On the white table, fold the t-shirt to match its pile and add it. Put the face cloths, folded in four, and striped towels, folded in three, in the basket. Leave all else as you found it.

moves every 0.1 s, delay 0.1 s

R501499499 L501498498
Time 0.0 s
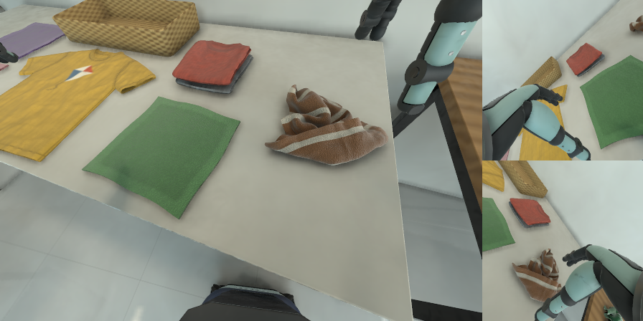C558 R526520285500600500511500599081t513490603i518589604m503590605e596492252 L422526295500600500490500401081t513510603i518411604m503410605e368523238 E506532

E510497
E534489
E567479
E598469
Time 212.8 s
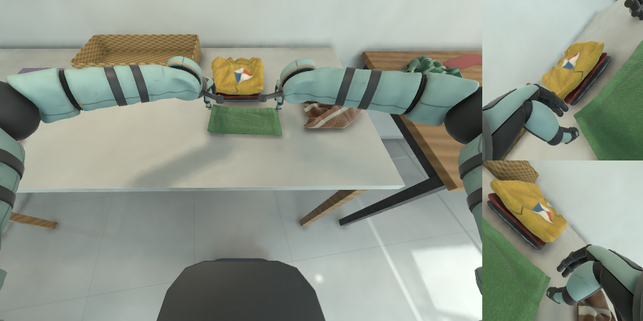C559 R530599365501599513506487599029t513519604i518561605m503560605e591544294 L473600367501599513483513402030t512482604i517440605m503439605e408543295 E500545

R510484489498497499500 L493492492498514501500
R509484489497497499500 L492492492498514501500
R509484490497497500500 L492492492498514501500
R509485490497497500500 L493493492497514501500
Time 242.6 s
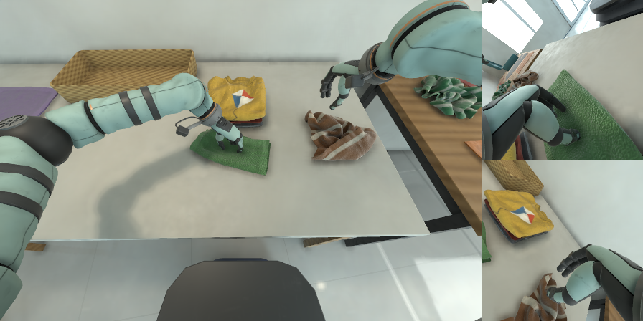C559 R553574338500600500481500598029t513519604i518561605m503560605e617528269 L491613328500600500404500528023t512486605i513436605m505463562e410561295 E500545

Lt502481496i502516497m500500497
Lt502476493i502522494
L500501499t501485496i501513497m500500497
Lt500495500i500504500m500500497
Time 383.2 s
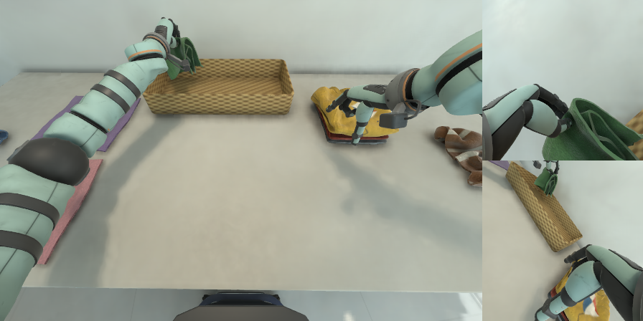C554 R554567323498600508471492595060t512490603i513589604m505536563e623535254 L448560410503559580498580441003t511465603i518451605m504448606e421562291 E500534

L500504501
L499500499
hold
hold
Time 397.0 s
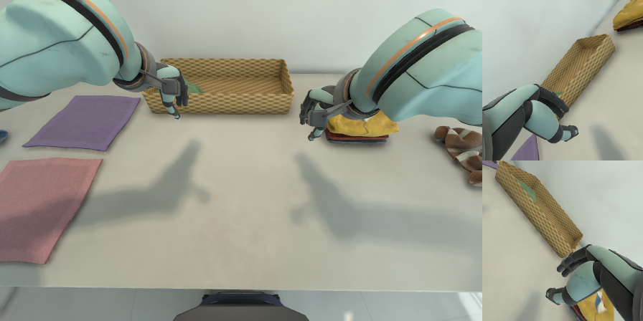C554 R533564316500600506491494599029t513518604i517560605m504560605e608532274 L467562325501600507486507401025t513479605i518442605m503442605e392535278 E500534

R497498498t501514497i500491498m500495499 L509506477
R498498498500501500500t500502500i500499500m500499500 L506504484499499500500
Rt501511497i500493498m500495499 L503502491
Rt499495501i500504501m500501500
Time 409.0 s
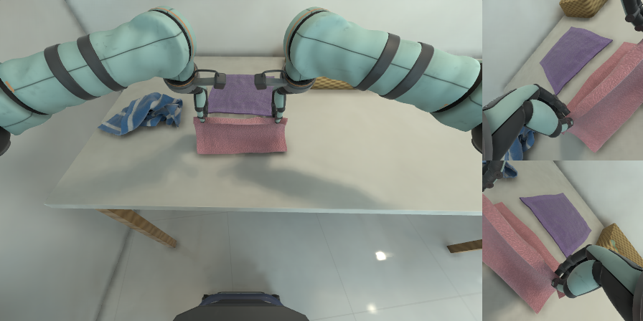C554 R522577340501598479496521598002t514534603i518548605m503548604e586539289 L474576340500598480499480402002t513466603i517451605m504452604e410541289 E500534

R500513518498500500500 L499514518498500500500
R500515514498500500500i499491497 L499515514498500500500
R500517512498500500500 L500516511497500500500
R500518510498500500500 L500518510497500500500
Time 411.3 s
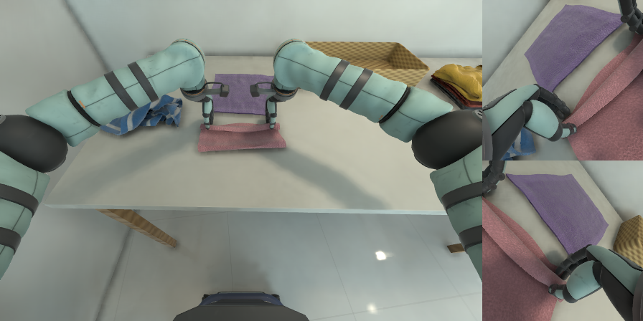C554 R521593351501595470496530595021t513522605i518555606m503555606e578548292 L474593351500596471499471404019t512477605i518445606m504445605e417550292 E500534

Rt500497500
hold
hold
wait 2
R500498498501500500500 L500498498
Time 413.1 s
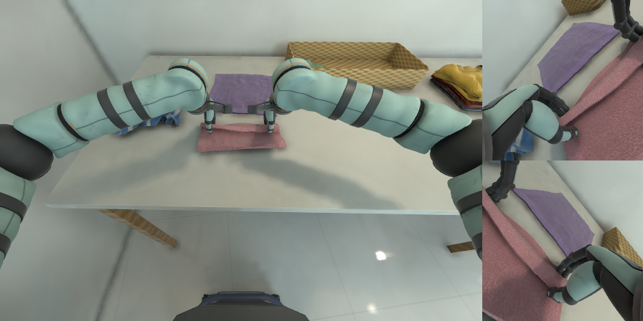C554 R519593348500600495496505600028t512519605i518559605m503559605e585550289 L476593348500600495499495400028t512481605i518440606m504440605e411552289 E500534

R500500498507500500500 L500500499507500500500
R499500498507500500500 L500501498507500500500
R500500499507500500500 L500501498507500500500
R500500499506500500500 L500500499506500500500
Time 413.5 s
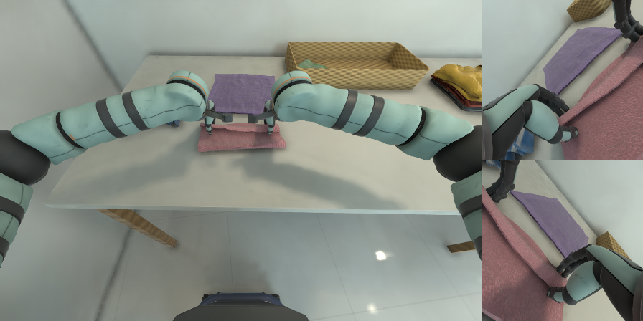C554 R519593348500600507496493600028t512519605i518559605m503559605e588552288 L476594349500600507499507400028t512481605i518440606m504440605e408554288 E500534

R500499501506500501500 L500499501506501500500
R501498509505500501500 L500498509505500500500
R501498516503500500500 L500498516504500500500
R501498518502500500500 L501497518
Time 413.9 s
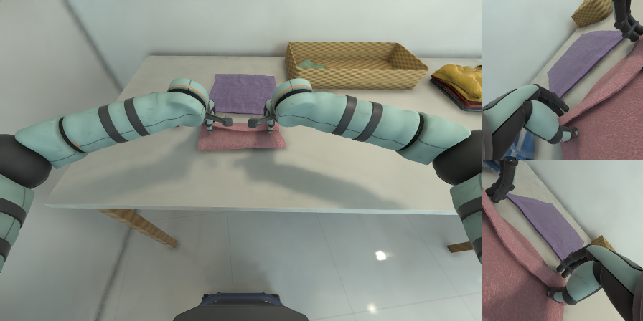C554 R520593352499599514496486599028t512519605i518559605m503559605e588554288 L476594352500599513499513401028t512481605i518440606m504440605e408556288 E500534

R500496517 L501496517
R501494516 L501494516
R501493515 L500493515
R500492513 L500491514
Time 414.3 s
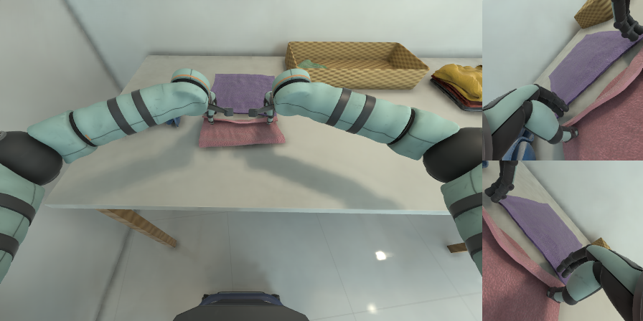C554 R520592359499599515496485599028t512519605i518559605m503559605e585554289 L476593360500599514499514401028t512481605i518440606m504440605e412556289 E500534

R500492511 L500491511
R500493508 L500493508
R500494505 L500494505
R500495502
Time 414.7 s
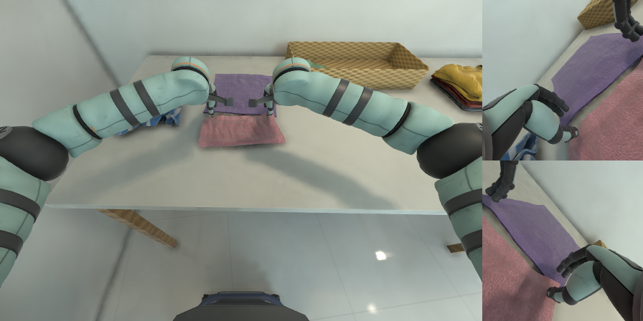C554 R520590365499599515496485599028t512519605i518559605m503559605e582553290 L476590365500599514499514401028t512481605i518440606m504440605e415554291 E500534

hold
L500499499
hold
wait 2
R500499500 L501498500
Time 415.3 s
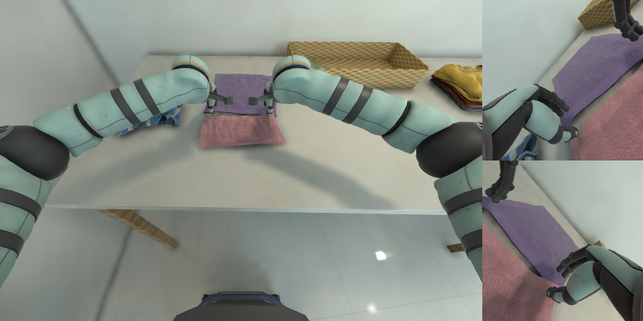C554 R520589365499599515496485599028t512519605i518559605m503559605e582552290 L476590365500599515499515401028t512481605i518440606m504440605e415554291 E500534

R499500502 L502499501
R499501504501500500500 L503500503501500500500
R499502505 L504501504502500500500
R499503504502500500500 L503502503502500500500
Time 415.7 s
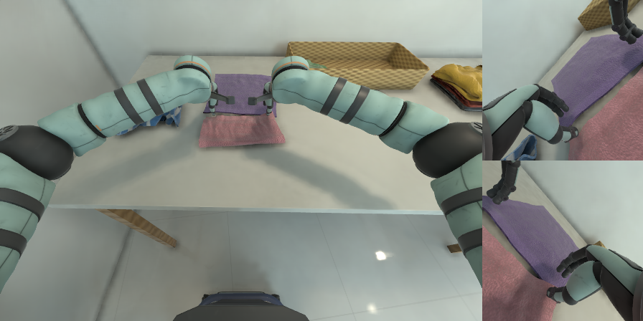C554 R520591367499599516496484599028t512519605i518559605m503559605e580553290 L478590367500599516499516401028t512481605i518440606m504440605e417555291 E500534

R499504503 L502504502502500500500
R499505500502500500500 L502505500502500500500
R500506499502500500500 L501506499502500500500
R500506497502500500500 L500505497502500500500
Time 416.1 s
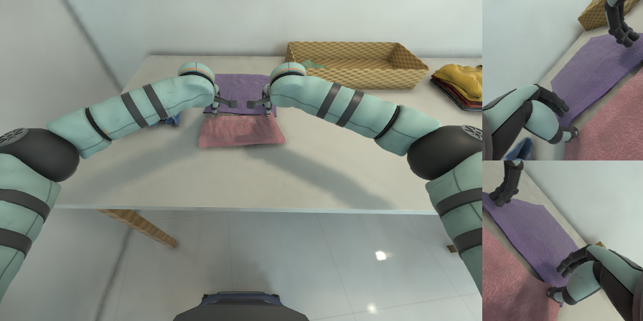C554 R519593368499598518496482598028t512519605i518559605m503559605e580555290 L478593368500598518499518402028t512481605i518440606m504440605e418556291 E500534

R500504495 L500504495
R500501493 L500502493
R500500490 L499500491
R500500489 L499499490
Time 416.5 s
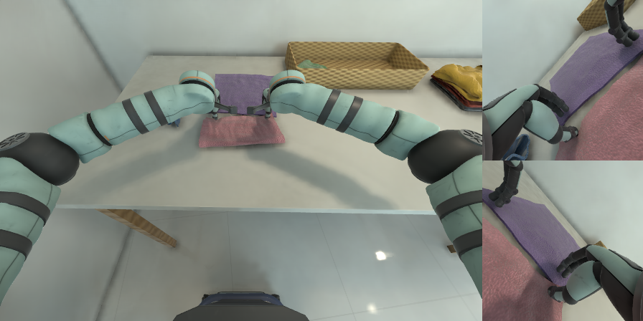C554 R519595366499598520496480598026t513521604i518559605m503559605e582556290 L478595366500598520499520402028t512481605i518440606m504440605e416558290 E500534

R500500489 L500498491
R500499491t500497500 L500498493t501501500
R500498494 L500498495
R500495496t500495501 L500494497
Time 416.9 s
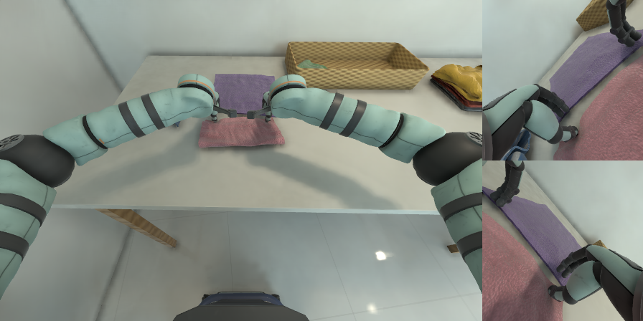C554 R519595363499598520496480598026t513521604i518559605m503559605e583557289 L478595363500598519499519402028t513481605i518440606m504440605e415558290 E500534

R500491497 L500490498
R500489498 L500489498
R500489498t500501500 L500489498e502493501
R500489499 L500489498
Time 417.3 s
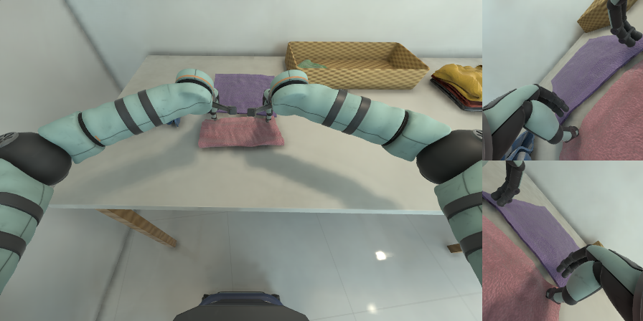C554 R519591362499598520496480598030t513517605i518559605m503559605e584555289 L478591363500598519499519402028t513481605i518440606m504440605e414556290 E500534

R500489499 L500489499
R500490499 L500490499
R500490499 L500490499
R500491499 L500491499
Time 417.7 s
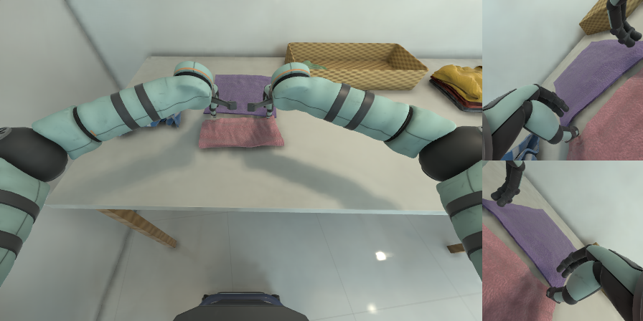C554 R519588362499598519496481598028t513518605i518559605m503559605e584553289 L478588363501598519499519402028t513481605i518440606m504440605e414554290 E500534

R500492499 L500491499
R500493499 L500493499
R500495499 L500495498
hold
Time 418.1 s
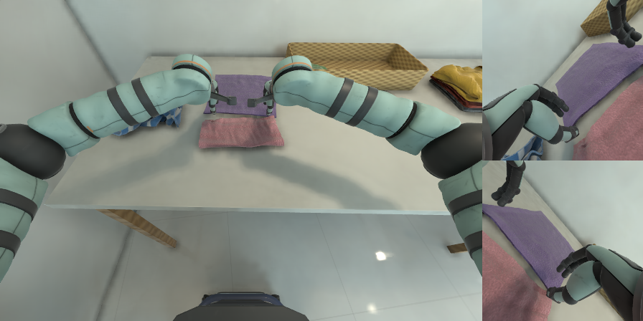C554 R519586362499598519496481598028t513518605i518559605m503559605e584552290 L478585363500598519499519402028t513481605i518440606m504440605e415553291 E500534

hold
hold
R502497498 L500497498500502500500
R503495497 L501496497500504501500i500499500
R505494495 L501494497499507501500
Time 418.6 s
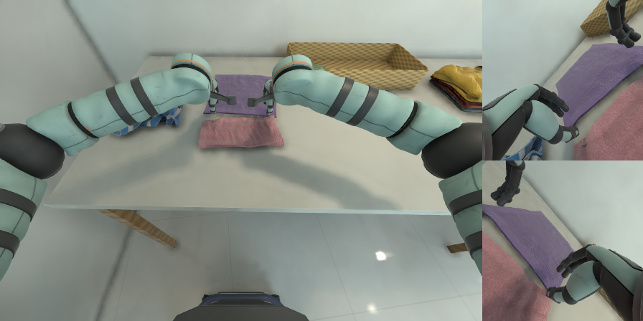C554 R520585362499598520496480598028t513518605i518559605m503559605e584552289 L478585363501598519497519402029t513481605i518440606m504440605e414553290 E500534

R507494494 L502493496498510501500t500501500m500499500
R508494494 L503493495498512500500
R509493494 L503493495498514501500i500499500m500499500
R510492493500499500500 L503493494498515501500t500501500m500499500
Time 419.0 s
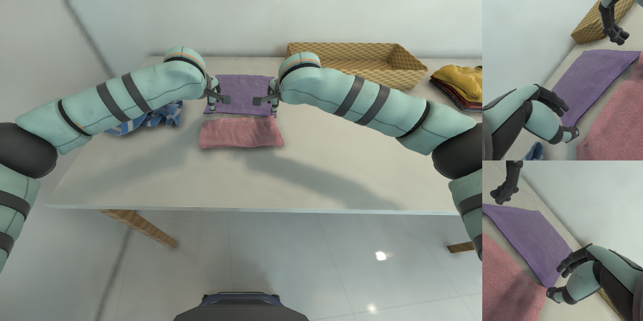C554 R523583360499598520496480598028t513518605i518559605m503559605e588551288 L479583361502599517481517403030t513482605i518440606m504439605e411551290 E500534

R511491493 L504493494498514501500t500502500i500499500m500499500
R510491493 L505494495497514501500
R510492493 L505495495497514501500i500499500m500499500
R511492493 L505496494498514501500
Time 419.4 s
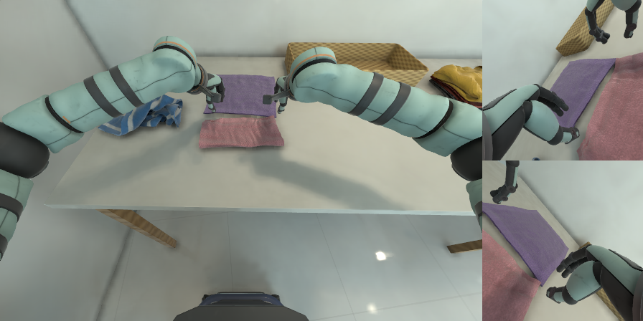C554 R527580357499598520495480598028t513518605i518559605m503559605e593549285 L481581359503599512459512409032t513483605i518438606m504438605e410550289 E500534

R510491493500499500500 L505496494498515501500t500501500i500498500m500498500
R510491493 L505496495497514501500m500499500
R511491492 L506497495497514501500t500501500m500499500
R511491492 L506498495498514501500t500501500
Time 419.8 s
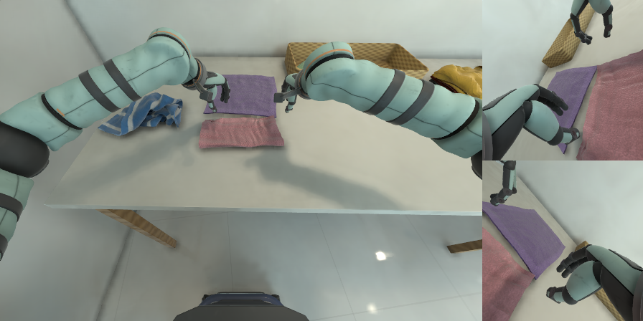C554 R531577355499598520494480598028t513518605i518559605m503559605e597548283 L483580357504600508443509419035t513484605i518437606m504437605e411550289 E500534

R511491492e509493494 L506498494498514501500t500502500i500499500m500499500
R510491492501499500500 L507498494498515501500
R510491492t500501500 L507498495499515501500m500499500
R510491492500499500500 L508499494499514501500
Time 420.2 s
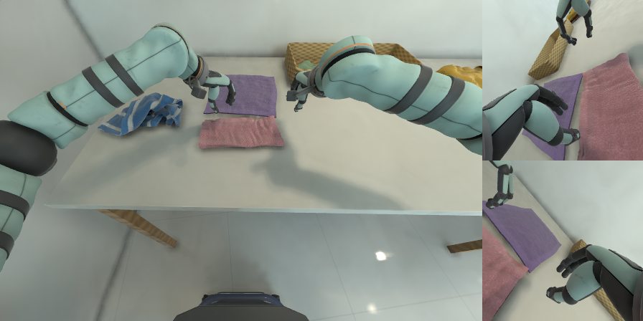C554 R536574352499598521494479598028t513518605i518559605m503559605e602545280 L486580355504600504426505433037t513486605i518436606m504436605e413551290 E500534

R510491492 L510501494499514501500t500501500i500499500m500499500
R510491491500499500500 L510501494499515501500
R510491491500498500500 L511502493500515501500t500501500m500499500
R510491491 L511502493500514501500
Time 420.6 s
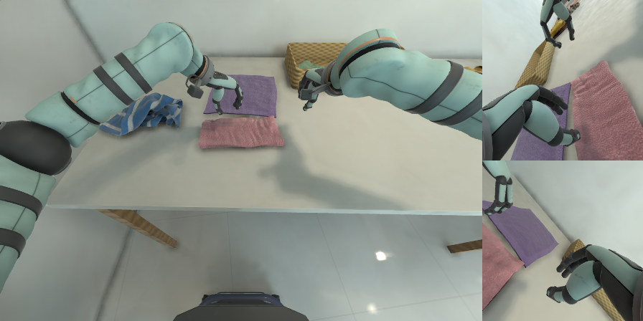C554 R541570348498598521492479597028t513519605i518559605m503559605e607542275 L491580353503600502411503454039t513486605i518435606m504435606e419553292 E500534

R510491491499499499500 L510503494499514501500t500501500i500499500m500499500
R511491491 L509505495499514501500
R512490491500499500500t500501500i500501500 L508506495500514501500t500501500i500499500m500499500
R513490490i500499500m500499500 L507506495500515501500
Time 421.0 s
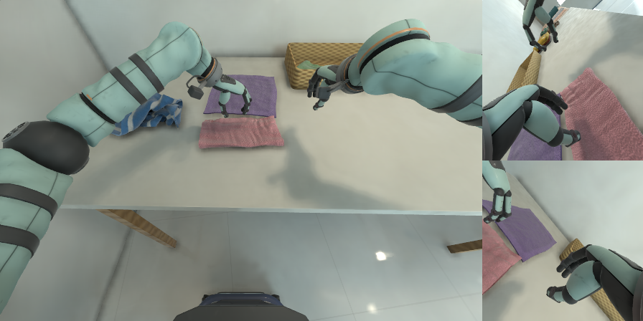C554 R546567345498598520490480597028t513519605i518559605m503559605e612539271 L496583351501600500403501475040t513487605i518434606m504434606e425554293 E500534

R514490489500499500500 L506508496500514501500
R514490490t500505499i500498500 L504514497500510501500
R513490491t500501500m500499500 L501519498500506500500
R510492493 L500519498500504500500
